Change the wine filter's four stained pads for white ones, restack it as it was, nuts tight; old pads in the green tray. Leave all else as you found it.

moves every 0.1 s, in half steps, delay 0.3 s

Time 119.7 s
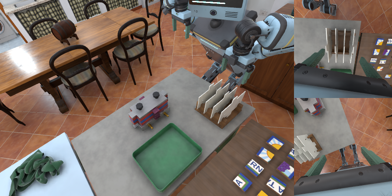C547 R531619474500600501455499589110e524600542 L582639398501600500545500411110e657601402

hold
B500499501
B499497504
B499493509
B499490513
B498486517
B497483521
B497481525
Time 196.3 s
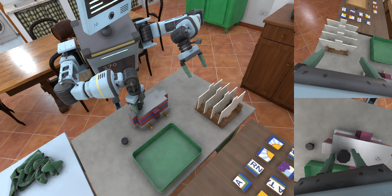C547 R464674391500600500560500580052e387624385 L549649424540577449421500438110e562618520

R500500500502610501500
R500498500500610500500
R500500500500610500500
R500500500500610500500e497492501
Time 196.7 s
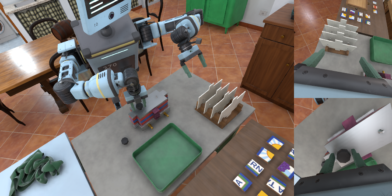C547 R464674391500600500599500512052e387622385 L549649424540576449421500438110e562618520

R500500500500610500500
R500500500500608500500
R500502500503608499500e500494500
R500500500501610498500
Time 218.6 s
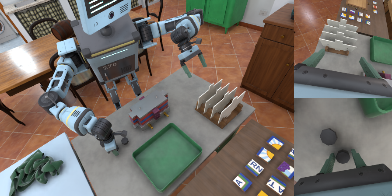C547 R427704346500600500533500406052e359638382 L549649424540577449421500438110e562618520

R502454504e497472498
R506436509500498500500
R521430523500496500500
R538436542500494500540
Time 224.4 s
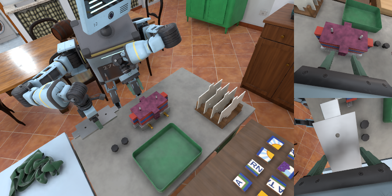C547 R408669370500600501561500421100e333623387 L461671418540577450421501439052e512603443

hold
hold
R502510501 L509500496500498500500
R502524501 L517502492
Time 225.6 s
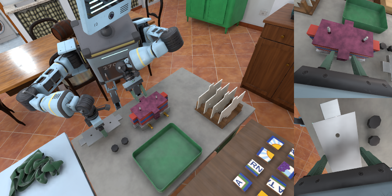C547 R409692370500600499561499421100e333633387 L467679413540577450422500438052e516608443

R502530501e502514501
R502514501e502508501
R500504500e500502500
R500504500498502499510e500498500 L500498500
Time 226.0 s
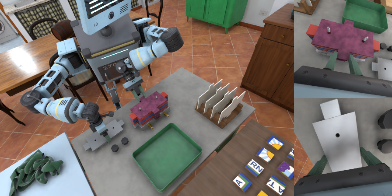C547 R408704370500600499561500421100e334638388 L467679412540577450422500438035e516607443

L500488500500500500490
R500504500498500499500 L500474500
L500456500
L501442498
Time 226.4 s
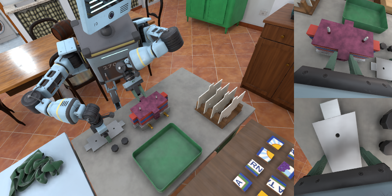C547 R409705370500600499561499421110e334638388 L467678413540577450422500438035e516607443

L506440487
L511448474
L520470449498500499500
L529494426
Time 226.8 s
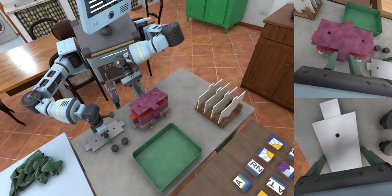C547 R409705370500600499561499421110e334638388 L468667412540577450422500438035e518600447

R500500500 L538510408
L540514400
L541516396e503518495
L541516396
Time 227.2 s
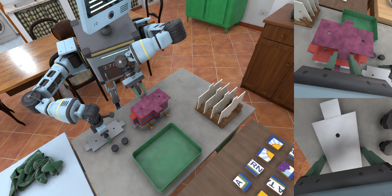C547 R408705370500600499561499421110e334638388 L474664397540577450422500438035e522601448

L541516396498500499500
L541516396
L541516396
L540516398
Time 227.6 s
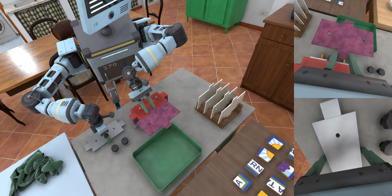C547 R408705370500600499561499421110e334638388 L484668374540577451422501437035e521607446

L535514409e465526476
L528512424
L519508446498500499500
L511506467
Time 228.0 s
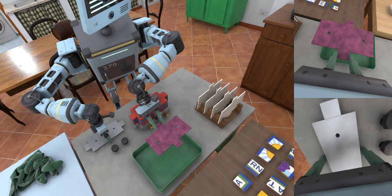C547 R409705370500600499561499421110e334638388 L493671353540577451422500437035e515614441

L504502486
L500500496
hold
hold
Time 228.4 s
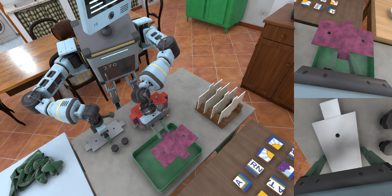C547 R409705370500600499561499421110e334638388 L496672345540577451422500437035e511617438

L497514501
L499530502502500501500
L500554500504500505500
L501570498506500506500
L500580500507500504500
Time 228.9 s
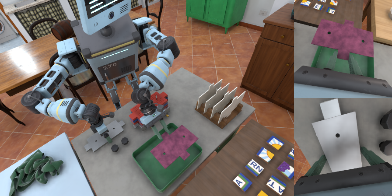C547 R409705370500600499561499421110e334638388 L496674345540577451422500437035e511619438

L500578500505500503500e487540494
L497568501504498505500e486534496
L499554502504498505500e487530494
L499538502
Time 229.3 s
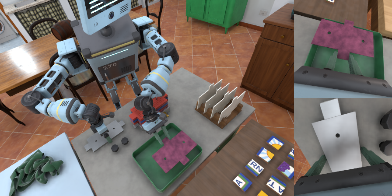C547 R409705370500600499561499421110e334638388 L496690345537581454422500437035e509628437

L500520500
hold
L500504500500500500517
L500502500
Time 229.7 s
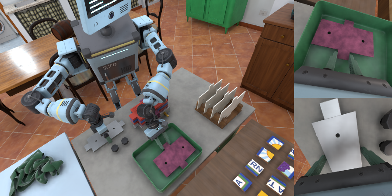C547 R408705370500600499561499421110e334638388 L496700345536583456423500436035e507633436

hold
hold
R500498500 L500496500
R500488500 L499486502
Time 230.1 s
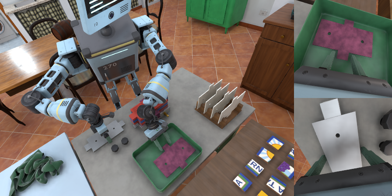C547 R409705370500600499561499421110e334638388 L496701345536582456423500436052e507633436

R500474500 L497472505
R505452503 L494450510
R515436507 L494432517
R539432517 L507430537
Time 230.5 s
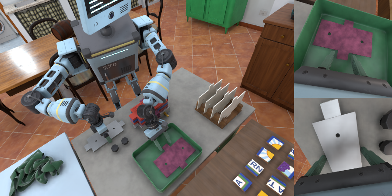C547 R409703370500600499561499421110e333637388 L496699345536582456423500436052e508631436

R561438526 L523440559e564446533
R579440532e570470478 L538454580498500499500e580446549
R586440536e581468479 L548464598498502496500e589456565
R591444540e585470484 L553468605498502496500e591460570
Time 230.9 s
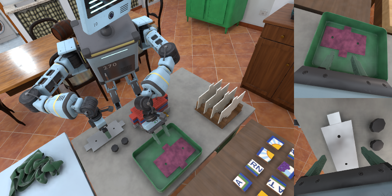C547 R414690373501600499561499421110e339632385 L496685351536582456423500437052e517621441

R592450541e593474490 L555470605497500498500e582466577
R597458541502500501500e599476495 L555472605497500498500e576474582
R599468542e600480501 L554472604e571478586
R602478544e602486509 L554470606499500497500e563480593
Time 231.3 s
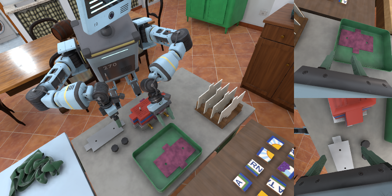C547 R433678381500600499561499421110e358626382 L506677372537580453422500437052e536612456

R604488545e601492515 L554470604498500496500
R603496542501500498500e601496523 L550472594
R595504540e594500527 L542478580499500497500
R575516530e576502526 L528484557499500497500
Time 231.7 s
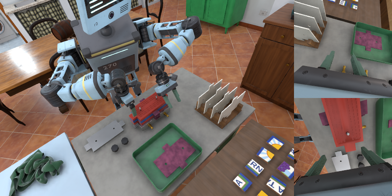C547 R455671391499600500561500421110e382622384 L517670395539578451422500438052e550608477

R553530521e549514519 L518492535
R529542511 L508494514500500500500
R511550505 L502498504
R503544499
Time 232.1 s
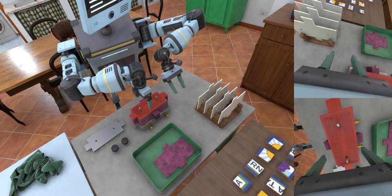C547 R474673399500600500561500421110e398623390 L524665411540577450421500438052e556608492

R500532500
R500516500
hold
R500500500
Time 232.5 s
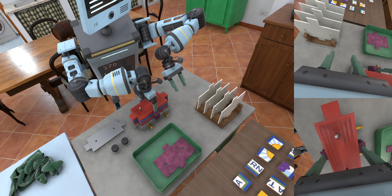C547 R476683400500600500561500421110e400629390 L525665412540577450421500438052e557608493

hold
R500500500500500500480
hold
hold
hold
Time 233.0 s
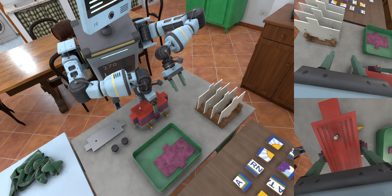C547 R476684400500600500561500421105e399629390 L525665412540577450422500438052e557608493

R500498500
R500486500
R500472500
R500452500
R498434499
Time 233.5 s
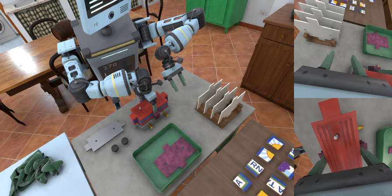C547 R476683400500600500561500421100e399629390 L525665412540577450422500438052e557608493

R496428500e501454503
R488432497
R465450485
R437472473 L496500500
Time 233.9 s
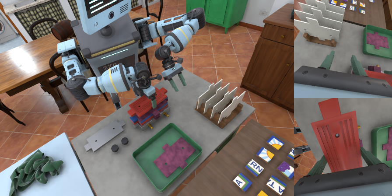C547 R476671400500600500561500421100e399622390 L525665412540577450422500438052e557608493

R413492463 L486500501
R398504456 L469498504
R392510454e392506478 L444498508
R390510453 L417498510
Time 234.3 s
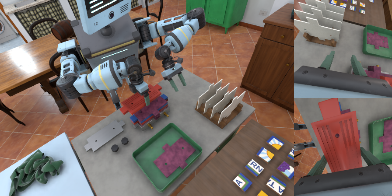C547 R464664395500600500561500421100e387619386 L524665412540577450421500438052e556608492

R390508453 L396500513
R390510453 L383506515
R392510454e396508509 L381514514e420480394
R394510455e401504516 L383522515
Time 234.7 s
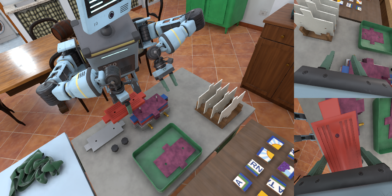C547 R440666384500600500561500421100e363621382 L507665414540577450421500438052e550604478

R403506459 L385530516
R418506466 L388536513
R442506476 L404538511
R465502485 L427538504
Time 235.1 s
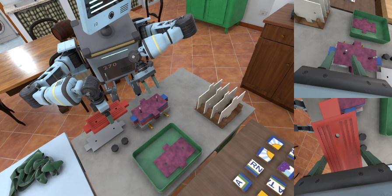C547 R417668374501600500561500421100e341623385 L481669416540576449421500438052e531602455

R485500493 L463544491
L496546479
L512538477501500503500
L513526482
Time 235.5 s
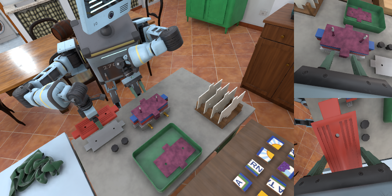C547 R408669370500600501561500421100e333625387 L465678416541576450422501438052e514608442

L508514491
hold
hold
hold
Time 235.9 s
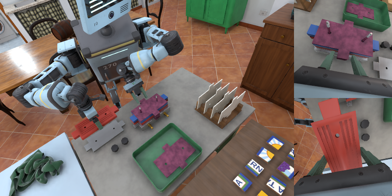C547 R408669370500600500561500421100e333625387 L467684413540577450422500438052e516612442

R500510500
R500524500 L500500500500500500477
R500544500
R500560500
R500570500498500499500e494524501
